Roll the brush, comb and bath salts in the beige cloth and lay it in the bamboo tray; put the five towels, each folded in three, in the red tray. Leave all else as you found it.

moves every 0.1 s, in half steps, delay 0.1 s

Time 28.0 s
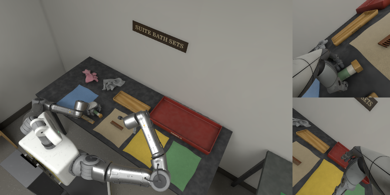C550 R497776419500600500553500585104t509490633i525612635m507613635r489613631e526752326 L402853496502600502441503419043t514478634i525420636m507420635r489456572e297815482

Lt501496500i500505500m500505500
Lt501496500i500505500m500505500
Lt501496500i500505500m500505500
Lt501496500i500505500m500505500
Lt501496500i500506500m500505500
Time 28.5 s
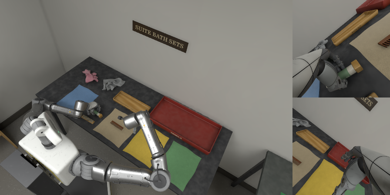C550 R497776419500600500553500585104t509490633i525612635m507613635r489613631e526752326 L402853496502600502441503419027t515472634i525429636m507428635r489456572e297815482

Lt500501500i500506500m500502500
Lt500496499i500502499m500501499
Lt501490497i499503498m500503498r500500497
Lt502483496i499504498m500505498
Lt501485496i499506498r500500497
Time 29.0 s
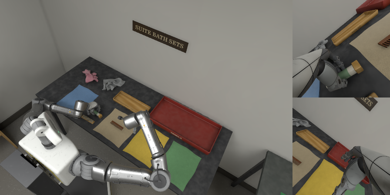C550 R497776419500600500553500585104t509490633i525612635m507613635r489613631e526752326 L402853496502600502441503419025t515471634i526431635m507430635r489456571e297815482

Lt501486497i499507498m499506498r500500497
Lt501487497m499507498r500500497
Lt501487497r500500497
Lt501487497r500500497
Lt501487496r500499497
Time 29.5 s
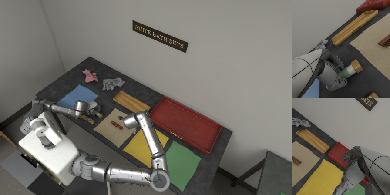C550 R497776419500600500553500585104t509490633i525612635m507613635r489613631e526752326 L402853496502600502441503419023t515470634i525431635m506431635r489456566e297815482

L499498499t501487496r500499497
L499494499t501487496r500499497
L499488499t501487497r500499498
L500482497t501487497
L501480496t500487497r500499499
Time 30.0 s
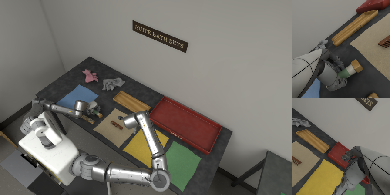C550 R497776419500600500553500585104t509490633i525612635m507613635r489613631e526752326 L402852496502600502441503419023t515470634i525431635m506431635r489455561e297815482

L504476493t500487496
L507474490t500487496e516488515
L517476483t500487496
L529478472t500487497
L550478456500498500500t500487497
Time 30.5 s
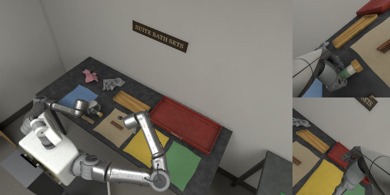C550 R497776419500600500553500585104t509490633i525612635m507613635r489613631e526752326 L404847494502600502441503419023t515470634i525431635m506431635r489454560e301813484

L567482442t500487497
L578486433t500487497
L582490432t500487496e619524500
L579496432500498500500t500487496e617518493
L578500433t500487496e611518485
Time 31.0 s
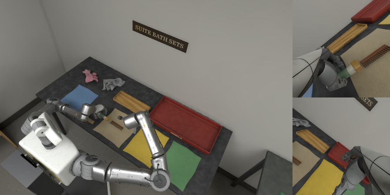C550 R497776419500600500553500585104t509490633i525612635m507613635r489613631e526752326 L424843478502600503442503418023t515470634i525431635m506431635r489454560e332821486

L579504435t500487497e607518478
L579508435500500500500t500487497e604516472
L572510442t500487497e593512470
L561512451t500487497e574510471
L542514465499498499500t500487497e548508476
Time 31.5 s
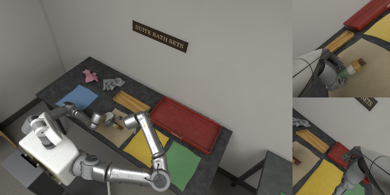C550 R497776419500600500553500585104t509490633i525612635m507613635r489613631e526752326 L445845462501600503443503418023t515470634i525431635m506431635r489454560e357825479

L522514480t500487496e525506485
L510514490t499487496
L506514494t499487496
L503512497t499487497
L501512499501500499500t499487497
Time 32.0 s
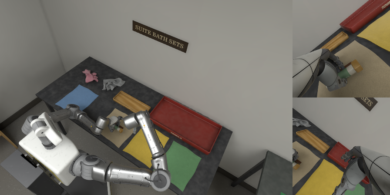C550 R497776419500600500553500585104t509490633i525612635m507613635r489613631e526752327 L450850458502600502444503417023t515470634i525431635m506431635r489454560e360826476

L500510497t499487497
L499508499t499487497
L499504499t499487496
L497502500t499487496m500506497
L497502500t499487496
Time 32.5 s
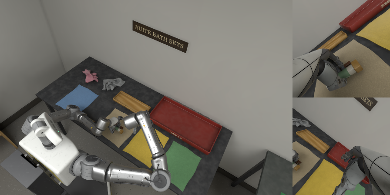C550 R497776419500600500553500585104t509490633i525612635m507613635r489613631e526752326 L451852458502600503444504417023t515470634i525431635m506431635r489454560e360827476

L497500500t499487497
Lt499487497
Lt499487497m500506498
Lt499490498i500505499m500504499
Lt500497499i500502499m500502499
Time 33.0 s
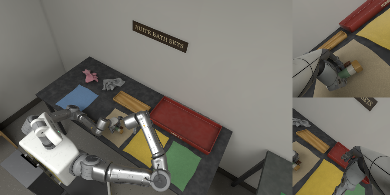C550 R497776419500600500553500585104t509490633i525612635m507613635r489613631e526752326 L451853458502600503444504417023t515470634i525431635m507431635r489454560e360827476

Lt500501500i500499500m499500500
Lm500499500
Li500499500
Lt500501500i500499500m500499500
Lt500503500i500497500m500497500
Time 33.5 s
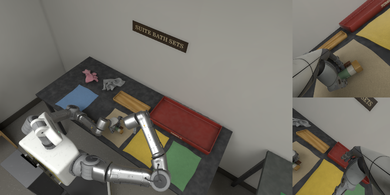C550 R497776419500600500553500585104t509490633i525612635m507613635r489613631e526752326 L451853458502600503444504417026t515472634i526430635m507430635r489454560e360827476

Lt499506500i500492500m500492500r500501503
Lt499506500i500491500m500492500r500502506
Lm500494500r500502508
Lm500497500r500502507
Lr500501505
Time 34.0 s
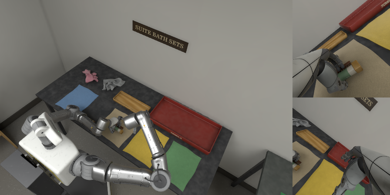C550 R497776419500600500553500585104t509490633i525612635m507613635r489613631e526752326 L451853458502600503444504417042t514479634i526420635m507421635r489456567e360827476

hold
hold
hold
L499496499t499503500i500496500m500496500
L499492499t499504500i500495500m500495500
L497488500m500496500
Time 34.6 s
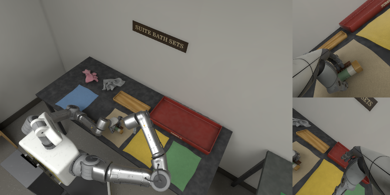C550 R497776419500600500553500585104t509490633i525612635m507613635r489613631e526752326 L451852458502600503444504417048t513481634i526417635m507417635r489457571e360827476

L497488500
L497486500
L497482500
L497478500
L497478500
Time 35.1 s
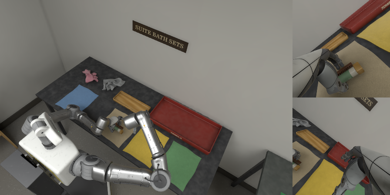C550 R497776419500600500553500585104t509490633i525612635m507613635r489613631e526752326 L451849458502600503444504417052t513483634i526415635m507415635r489457571e361826476

L494476500
L493476502
L483476506
L469478512500498500500e482490516
L444478521e457492522
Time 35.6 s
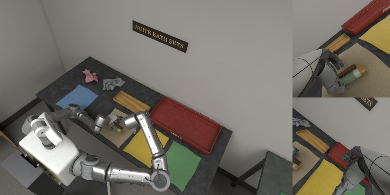C550 R497776419500600500553500585104t509490633i525612635m507613635r489613631e526752326 L448843459503600503444504417052t513483634i526415635m507415635r489457571e360824478

L421478530500498500500e435496524
L406482535500498500500e414498523
L398486538499496501500e404496522
L398488538e399494516
L403492535e397492512
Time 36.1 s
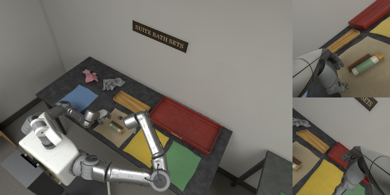C550 R497776419500600500553500585104t509490633i525612635m507613635r489613631e526752326 L427839467503600502446504416052t513483634i526415635m507415635r489457571e343824483

L409498532501498501500e400496501
L419502527e424572438
L417504529e468668337
L409510532500498500500e516700263
L400516535503496500500e572662239
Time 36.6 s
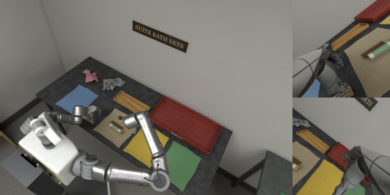C550 R497776419500600500553500585104t509490633i525612635m507613635r489613631e526752326 L402838476504600502446503416052t513483634i526415635m507415635r489457571e323849456

L399518533503494503500e623602258
L407522528503494506500e632546313
L426524523e605510379
L448524517503496506500e555500434
L468522511e506502470
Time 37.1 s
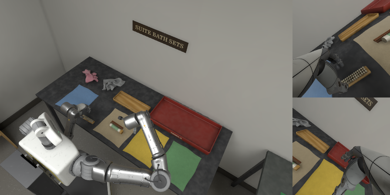C550 R497776419500600500553500585104t509490633i525612635m507613635r489613631e526752326 L382843483504600502448504414052t513483634i526415635m507415635r489457571e347863417

L480520506e474506489
L489520506e465506497
L492520503e463506495
L494520503e464504494
L496520502e466504495
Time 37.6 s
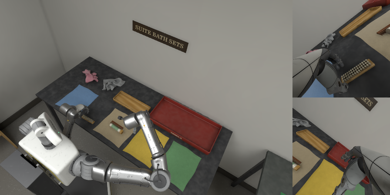C550 R497776419500600500553500585104t509490633i525612635m507613635r489613631e526752327 L378849484502600503449503414052t513483634i526415635m507415635r489457571e342864412

L496518502e467504497
L494514500e469502498
L494512500e470500499
L497512500e470500502
L497510500e472500506
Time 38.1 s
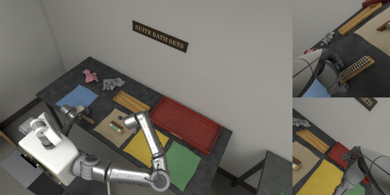C550 R497776419500600500553500585104t509490633i525612635m507613635r489613631e526752326 L378853485502600503449503414052t513483634i526415635m507415635r489457571e334865411

L497508500e475500506
L499506499e475500506
L499504499e480498506
hold
hold
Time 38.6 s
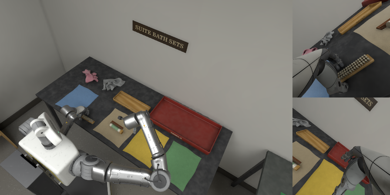C550 R497776419500600500553500585104t509490633i525612635m507613635r489613631e526752326 L378855485502600503449503414051t513483634i526415635m507415635r489457571e327865412

hold
Lt501496500i500503500m500503500
Lt501495500i500505500m500505500
hold
Lt501495500i500505500m500505500
Li500504500m500505500
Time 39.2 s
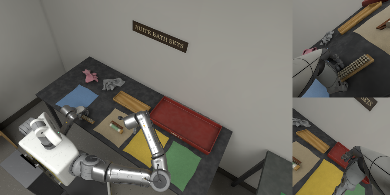C550 R497776419500600500553500585104t509490633i525612635m507613635r489613631e526752326 L378855485502600503449503414044t514480634i526420635m507420635r489457571e327865413

Li500504500m500505500
Lt501496500i500504500m500505500
Lt501496500i500504500m500505500
Lt501496500i500504500m500505500
Lt501495500i500504500m500505500
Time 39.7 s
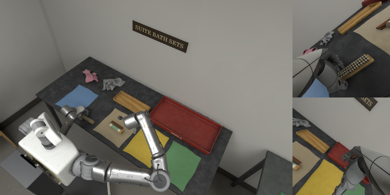C550 R497776419500600500553500585104t509490633i525612635m507613635r489613631e526752326 L378855485502600503449503414034t514477634i526426635m507428635r489457571e327865413

Lt501495500i500504500m500505500
Lt501495500i500504500m500505500
Lt500499500i500504500m500499500
Li500505500m500499500
Lt501495499i500501500m500503499
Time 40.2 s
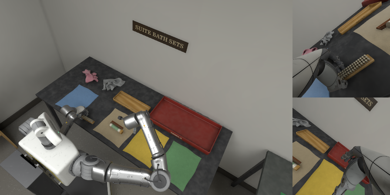C550 R497776419500600500553500585104t509490633i525612635m507613635r489613631e526752326 L378855485502600503449503414028t514475634i526432636m507431636r489457571e327865413

Lt501489498i499503499m500506498r500499499
Lt502483496i499505498m500508497r500500497
Lt502482496i499506498r500500497
Lt501483496m500508497r500500497
Lt501484496r500500497
Lt501484496r500500497
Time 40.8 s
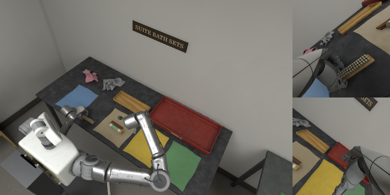C550 R497776419500600500553500585104t509490633i525612635m507613635r489613631e526752326 L378855485502600503449503414025t515474634i526432635m507432635r489456567e327865412

Lt501484497m499508497r500500497
Lt501484497r500499497
L497498500t501484497r500499497
L499496499t501484496e489498512
L499490499t501484496i499507498r500499498e482498522
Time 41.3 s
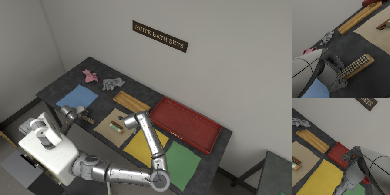C550 R497776419500600500553500585104t509490633i525612635m507613635r489613631e526752326 L378855485502600503449503414025t515473634i526432635m507432635r489456563e327865413

L499484499t501484496e484496529
L499480499t501485496r500499499e488494530
L499480499t501485496r500498499e488494530
L499482499t501485496e499496521
L497486500t501484496e516500507
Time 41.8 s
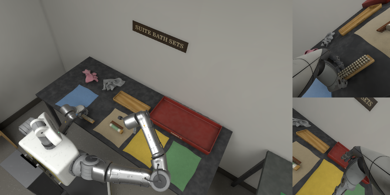C550 R497776419500600500553500585104t509490633i525612635m507613635r489613631e526752326 L378851485502600503449504414025t515473634i526432635m507432635r489453560e323863420

Lt501484496e521502498
L499496499t501485497
L499498499t501485497
Lt501485497
Lt501484496
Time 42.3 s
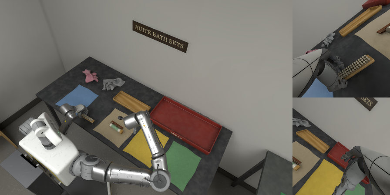C550 R497776419500600500553500585104t509490633i525612635m507613635r489613631e526752326 L378849485502600503449504414025t515473634i526432635m507432635r489453560e325864419

Lt501484496
Lt501484496
L497500500t501485496
Lt501485496
Lt501485496
Lt501485497
Lt501485497
L497498500t501485497
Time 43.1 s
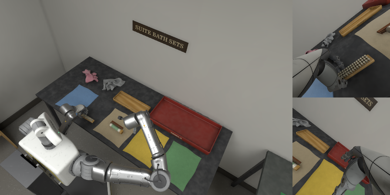C550 R497776419500600500553500585104t509490633i525612635m507613635r489613631e526752326 L378849485502600503449503414025t515473634i526432635m507432635r489453560e325864419

R497490500e500492503 L497490500t501484496e501490501
R497476500e500478503 L497476500t501484496e501476501
R496460499e500464503 L497462500t501484496e501462501
R496450499e502458504 L499452499t501485496e503456506
R496442499e500456506 L499444499t501485496e506454511
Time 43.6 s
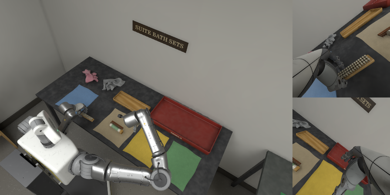C550 R497771419500600500553500585104t509490633i525612635m507613635r489613631e526748327 L378844485502600503449503414025t515473634i526432635m507432635r489453560e325859420

R497448500e502458504 L497450500t501485497e504456507
R497454500e500458503 L497454500t501485497e504456504
R496458499e501460501 L499458499t501485497e501458501
R497456497e501460501 L499456499t501484496e501458501
R497456497e500460503 L497456500t501484496e500458503
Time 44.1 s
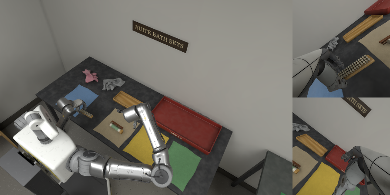C550 R497758419500600500553500585104t509490633i525612635m507613635r489613631e526736327 L378831485502600503449503414025t515473634i526432635m507432635r489453560e326848421

R497458500e500460503 L497458500t501484496e500458500
R497462500e501462501 L497462500t501485497e497458497
R496470499e501466499 L497472500t501485497e494460489
R496484499e500480500 Lt501485497e494476492
L497496497t501484496
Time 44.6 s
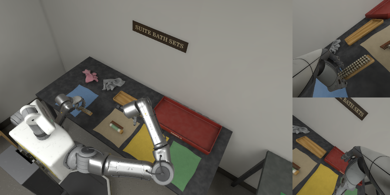C550 R497749419500600500553500585104t509490633i525612635m507613635r489613631e526725327 L378822485502600503449503414025t515473634i526432635m507432635r489453560e325837420

Lt501484496
Lt500484496
Lt500485496
Lt500485496
L507500498t500485496e493496513
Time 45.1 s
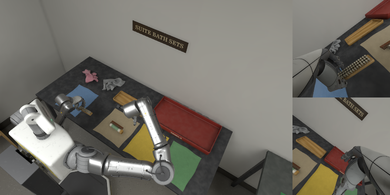C550 R497749419500600500553500585104t509490633i525612635m507613635r489613631e526725326 L378822485502600503449504414025t515473634i526432635m507432635r489453560e325836419

L523502499t500485497e484494526
L540506499t500485497e478490540
L551508499499502499500t500485497e494490538
L568512496t500484496e522496529
L585518495500504497500t500484496e528494535
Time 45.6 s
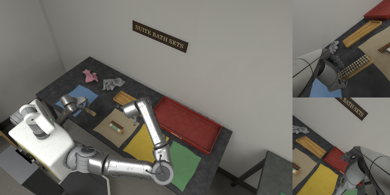C550 R497749419500600500553500585104t509490633i525612635m507613635r489613631e526725326 L390824485502600503449503414025t515473634i526432635m507432635r489453560e324834427

L596522492t500484496e535494533
L599526489t500485496e539490534
L599530486500502497500t500485496e538488533
L593532484500504497500t500485497e535486536
L593534481500504497500t500485497e535486533
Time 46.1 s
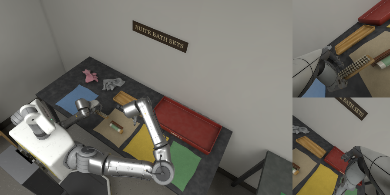C550 R497749419500600500553500585104t509490633i525612635m507613635r489613631e526725327 L413831483502600503447503415025t515473634i526432635m507432635r489453560e331832435

L593540478500504497500t500485497e538484533
L587544475500504497500t500484496e535482533
L579546476500504497500t500484496e528480540
L553542482500504497500t500485496e516486529
L527538489499504499500t500485496e504496510
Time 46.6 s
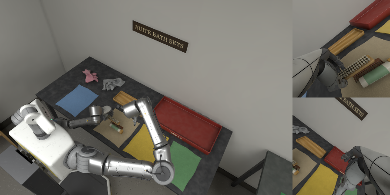C550 R497749419500600500553500585104t509490633i525612635m507613635r489613631e526725327 L437842477502600503445504417025t515473634i526432635m507432635r489453560e340828444

L508532494t500485497
L501528496t500485497
L500522497t500485497
L499518499t500484496
L499512499t500484496
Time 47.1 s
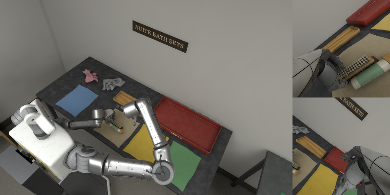C550 R497749419500600500553500585104t509490633i525612635m507613635r489613631e526725327 L439851476502600502443503418025t515473634i526432635m507432635r489453560e340828444

L497508497t500485496
L497504497t500485496
L497502500t500485497
L497500500t500485497
Lt500485497
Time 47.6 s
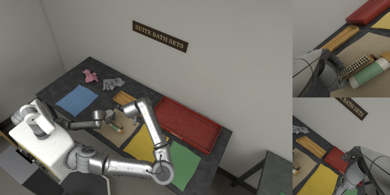C550 R497749419500600500553500585104t509490633i525612635m507613635r489613631e526725327 L439852476502600502443503418025t515474634i526432635m507432635r489453560e340829443

Lt500484496
Lt500484496
Lt500488497i499505498m500506498
Lt500495499i500502499m500502499
Lt500501500i500499500m500499500
hold
Lt500501500i500499500m500499500
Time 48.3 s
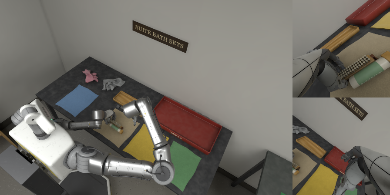C550 R497749419500600500553500585104t509490633i525612635m507613635r489613631e526725327 L439852476502600502443503418028t514475634i526431635m507431636r489453560e339829443

Li500499500m500499500
Lt500502500i500497500m500497500
Lt499505500i500493500m500493500r500501503
Lt499503500i500493500m500493500r500501505
Lt500501500r500501506
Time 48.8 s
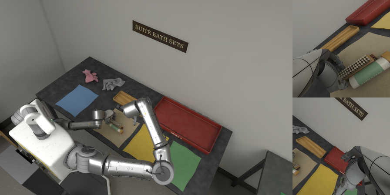C550 R497749419500600500553500585104t509490633i525612635m507613635r489613631e526725327 L439852476502600502443503418037t514478634i526426635m507426636r489454562e339829443

Lt500498500r500501506
Lr500501505
Lt500498500r500502504
Lr500502503
hold
